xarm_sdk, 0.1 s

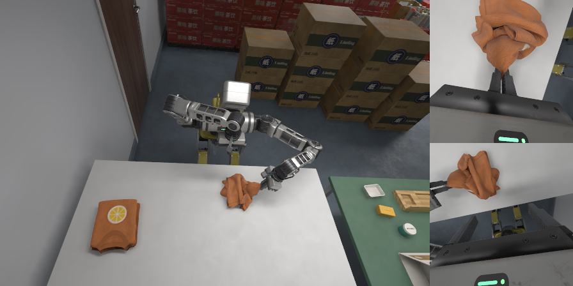R 340 -26 1071, 0 0 -100, 0 -100 0, 110. L 422 166 895, 0 -35 -94, -100 0 0, 5. Base. Camera 935 -180 1892, -62 9 -78, 2 99 10
right.set_servo_cartesian([340.3, -25.8, 1070.7, -179.9, 0.0, 0.0])
right.set_gripper_position(850)
left.set_servo_cartesian([422.2, 165.7, 895.4, -179.8, -20.5, -90.3])
left.set_gripper_position(38)
base.move(0.0, 0.0, 0.0)

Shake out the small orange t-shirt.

right.set_servo_cartesian([340.2, -25.8, 1070.8, -179.9, 0.0, 0.0])
left.set_servo_cartesian([418.9, 195.7, 910.4, -180.2, -22.6, -90.1])
left.set_gripper_position(0)
base.move(-0.2, 0.0, 0.0)
